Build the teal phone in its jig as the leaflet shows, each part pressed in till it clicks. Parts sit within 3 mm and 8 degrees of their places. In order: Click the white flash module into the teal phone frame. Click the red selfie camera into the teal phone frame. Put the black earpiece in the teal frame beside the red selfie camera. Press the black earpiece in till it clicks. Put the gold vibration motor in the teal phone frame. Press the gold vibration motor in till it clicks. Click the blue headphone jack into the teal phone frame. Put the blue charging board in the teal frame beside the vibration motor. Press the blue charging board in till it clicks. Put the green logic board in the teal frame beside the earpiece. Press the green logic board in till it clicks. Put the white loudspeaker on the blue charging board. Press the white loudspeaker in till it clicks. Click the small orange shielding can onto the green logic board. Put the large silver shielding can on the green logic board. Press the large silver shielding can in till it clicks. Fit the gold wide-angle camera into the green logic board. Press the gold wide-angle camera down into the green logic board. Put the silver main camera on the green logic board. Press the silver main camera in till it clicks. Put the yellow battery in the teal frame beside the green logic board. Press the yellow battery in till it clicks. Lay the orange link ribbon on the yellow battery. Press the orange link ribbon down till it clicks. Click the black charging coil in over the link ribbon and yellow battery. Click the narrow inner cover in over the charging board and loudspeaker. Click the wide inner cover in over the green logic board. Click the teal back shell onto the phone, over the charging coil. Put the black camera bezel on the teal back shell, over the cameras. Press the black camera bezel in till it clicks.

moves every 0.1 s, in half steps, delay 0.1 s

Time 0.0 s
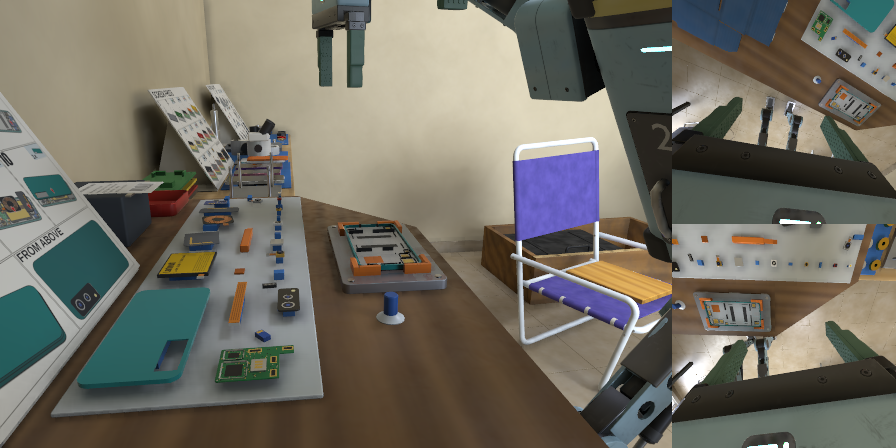C517 R503502434500600500465500594110e551445494 L527488328500600500465500594110e576463277

hold
B501503500
B505509500
B510517500
B514524500
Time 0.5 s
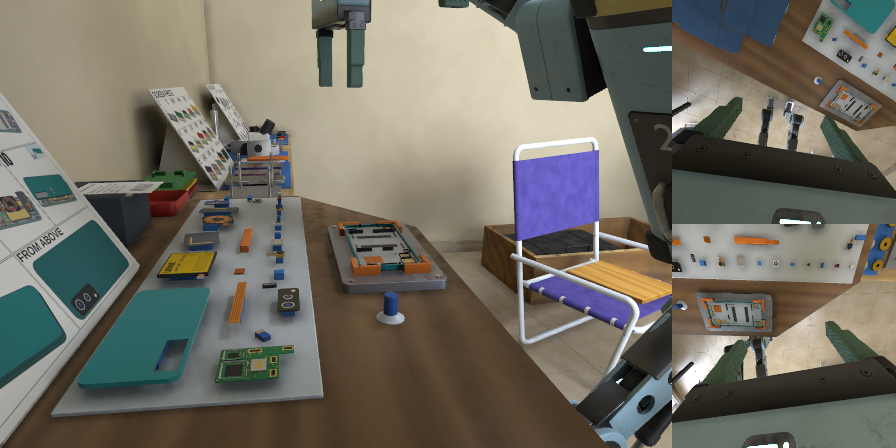C517 R502502432500600500466500594110e551445493 L527487326500600500466500594110e576463275

B516528500
B516528500
B514524499
B510517499
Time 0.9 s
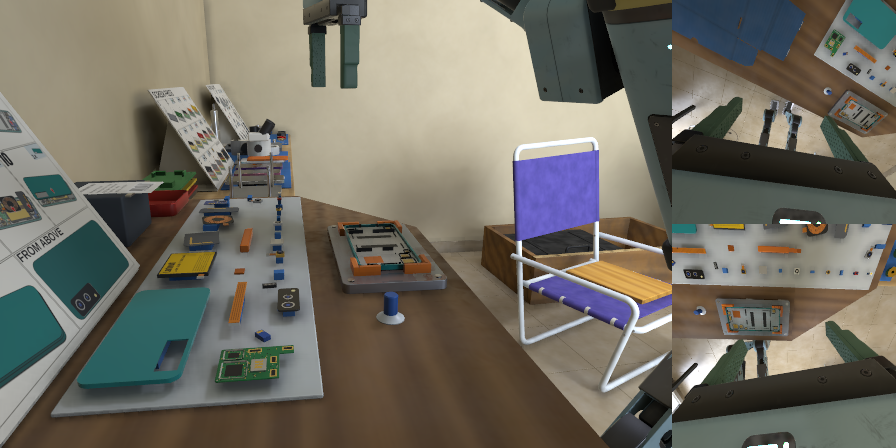C517 R500502418500600500466500594110e549445480 L524488312500600500465500594110e574463262

B504508500
hold
hold
hold
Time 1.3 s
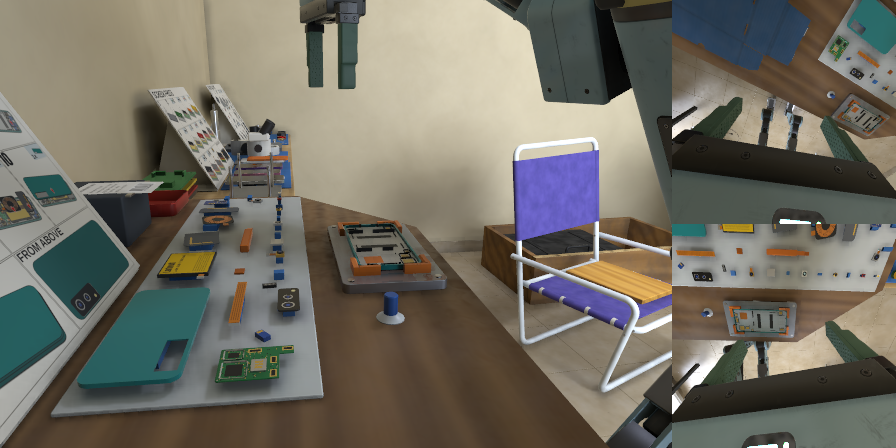C517 R499502414500600500466500594110e548445474 L524487308500600500466500594110e573463257

hold
hold
hold
hold
R498504504500500500460
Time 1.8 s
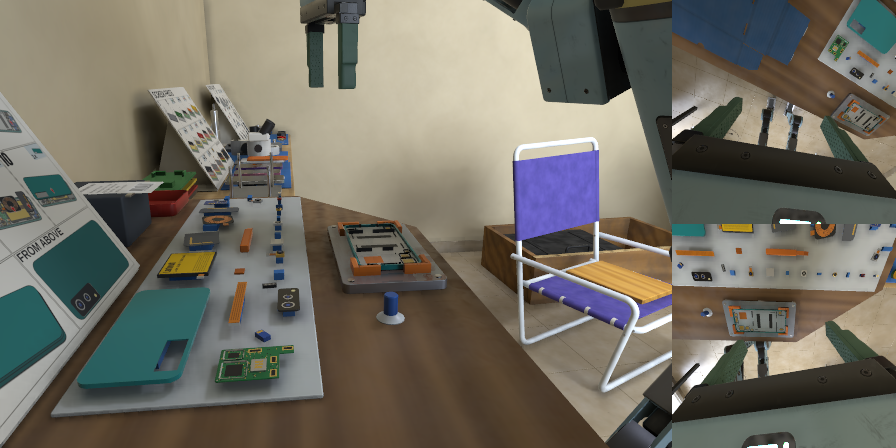C517 R499502415500600500466500594110e548445475 L524488308500600500466500594110e573463257

R495508510500502500460
R492514519500502502460
R488520527498504502460
R483528538498504504460
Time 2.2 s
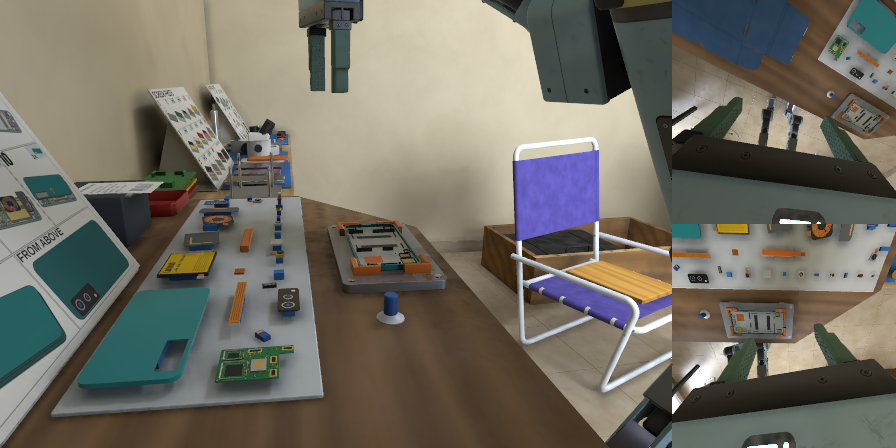C517 R498504417499600500467500594074e548446476 L524488308500600500466500594110e573463257

R478536548500506504461
R476542554500506504500
R475544556498508504500
R473546558499508506500
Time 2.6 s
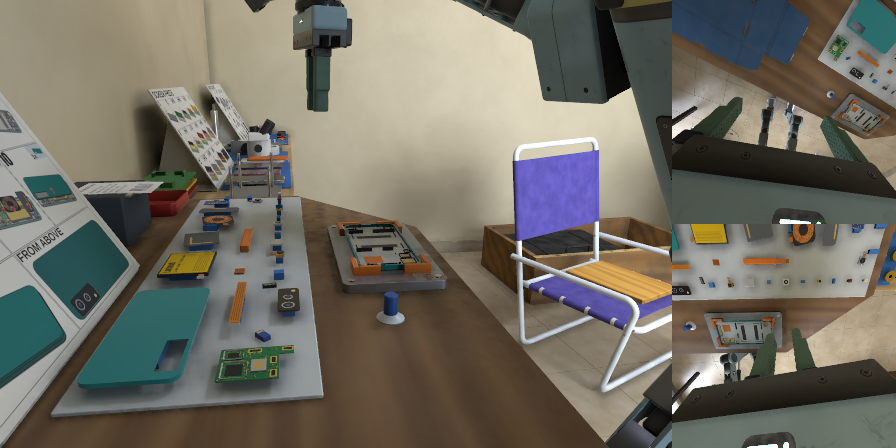C517 R494512427497600499470500596020e550453482 L524488308500600500466500594110e573463257

R473546558501508506500
R473546558501508506500
R473544560499506506500
R473546560498506504500
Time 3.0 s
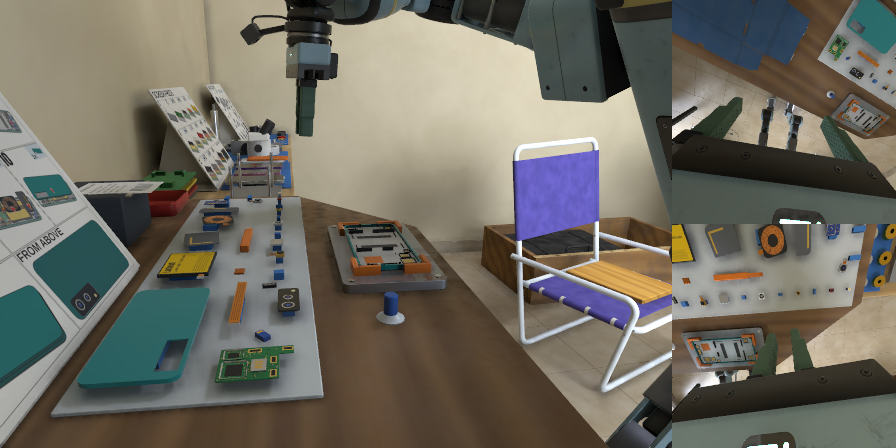C517 R488522440492600499476499597020e552464488 L524488308500600500466500594110e573463257

R473546560500508504500
R473544560501508506500
R473544560501508506500
R473544560499508506500
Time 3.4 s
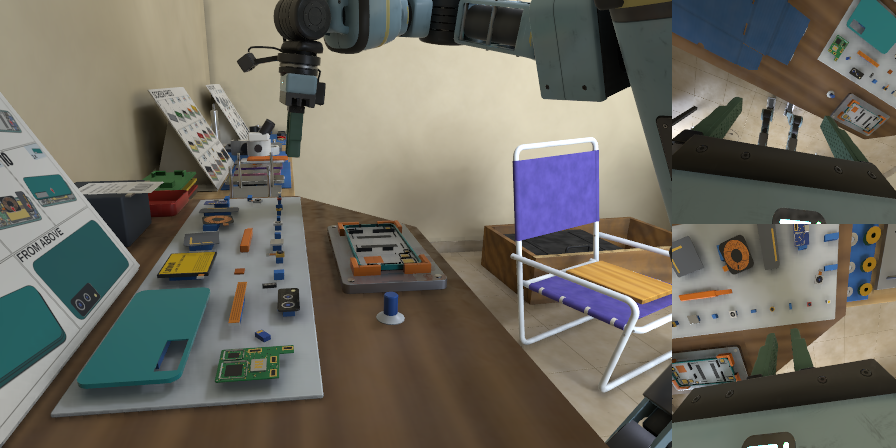C517 R482532453489599498482500598020e555474493 L524488308500600500466500594110e573463257

R473544558499508506500
R474542554500506504500
R478538550500506504500
R481530542500506504500
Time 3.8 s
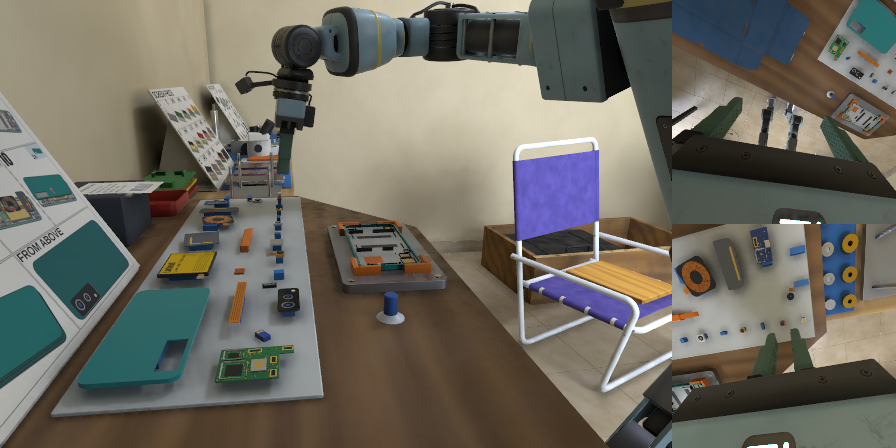C517 R476542466485599498487500599020e556480494 L524487308500600500466500594110e573463257

R487524533500504504500
R490516521
R495510510500502502500
R498504504
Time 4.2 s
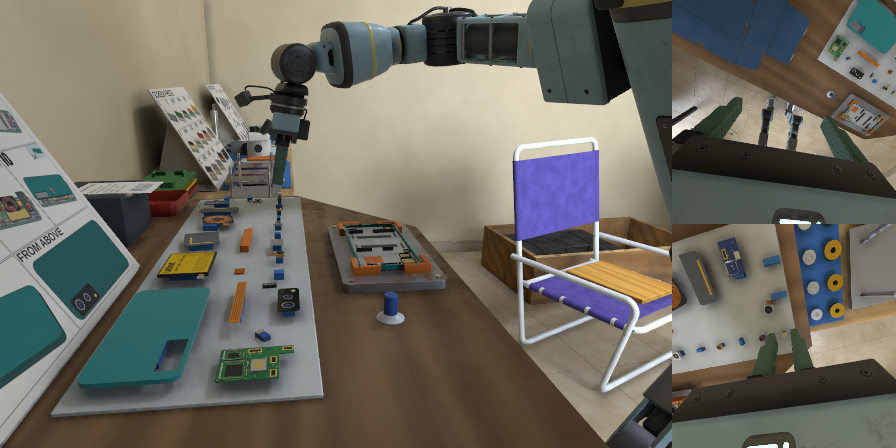C517 R473548474483599498490500600020e556481494 L524487308500600500466500594110e573463257

hold
hold
hold
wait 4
R498500500
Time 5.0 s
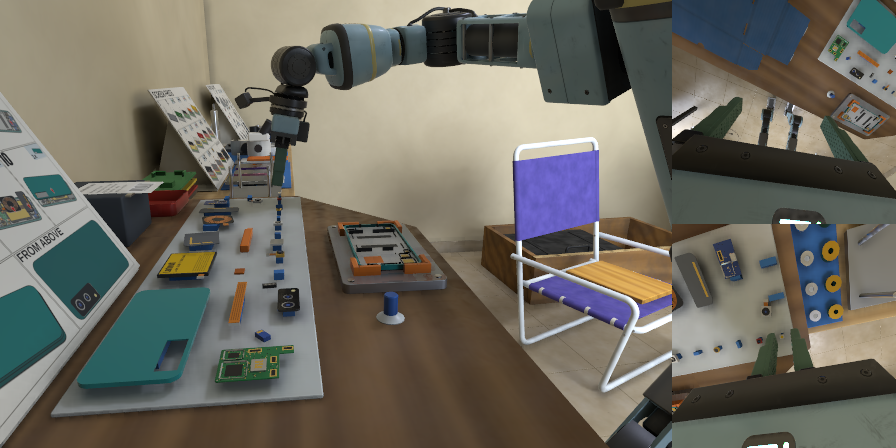C517 R473548474482598499491500600020e556482495 L524488308500600500466500594110e573463257

R498502500
R500506498
R500508496
R498512494500500498500
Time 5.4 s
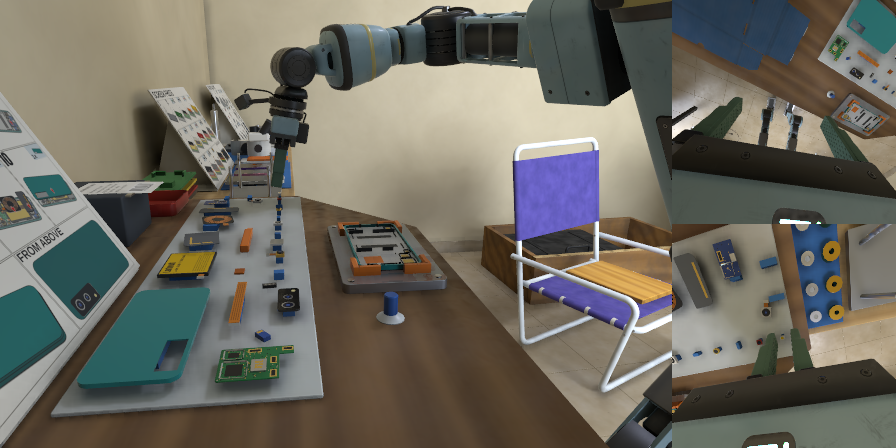C517 R472549474482598499491500600020e556481494 L524488308500600500466500594110e573463257

R498514494
R500512496
R500510498
R500508500
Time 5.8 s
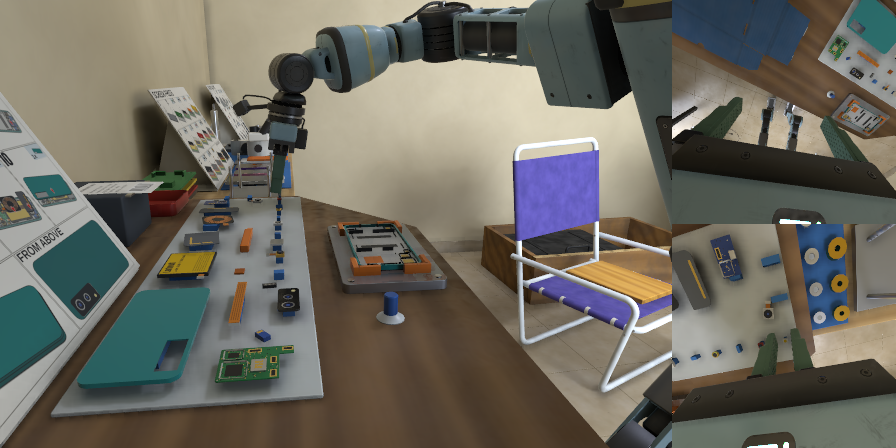C517 R472552473483599499491500600020e554479493 L524488308500600500466500594110e573463257

hold
hold
R500500500500500500497
hold
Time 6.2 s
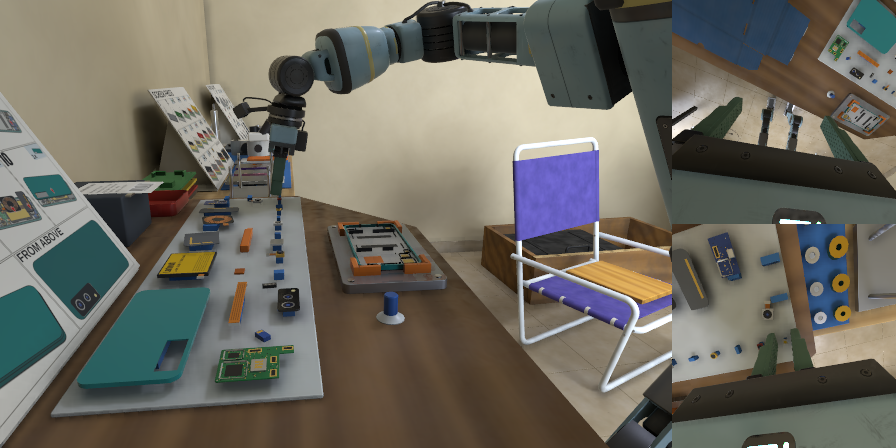C517 R472552473483599499491500600019e554479493 L524488308500600500466500594110e573463257

R500500500500500500497
hold
R500500500500500500497
hold
